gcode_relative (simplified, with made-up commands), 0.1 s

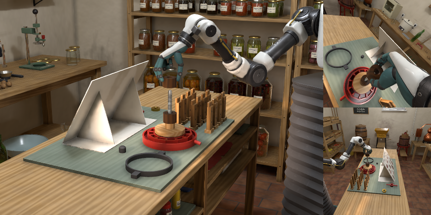R 630 -294 264, 10 16 -98, 86 -51 0, 43, tips 15 18 124, 24 76 126, 6 76 125, -10 43 56, -22 42 51. Base. Camera 1571 1017 639, -54 -79 -29, -82 57 0

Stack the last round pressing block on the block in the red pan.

G91 G1 X-0.3 Y0.7 Z-4.7 A0.0 B0.0 C0.0 S27.6
